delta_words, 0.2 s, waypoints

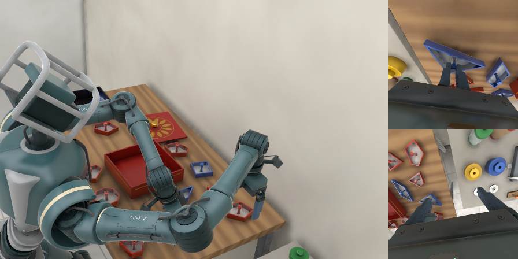R 220 862 955, 0 100 1, 53 1 -85, 110. L 48 1044 1042, 34 94 11, -31 0 95, 13. Base. Camera 1103, 5 55 84, 100 -9 0

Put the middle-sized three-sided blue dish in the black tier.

R right 0 tipaway 0 L left 14 up 45 away 47 ccw 8 close 13 B500499500
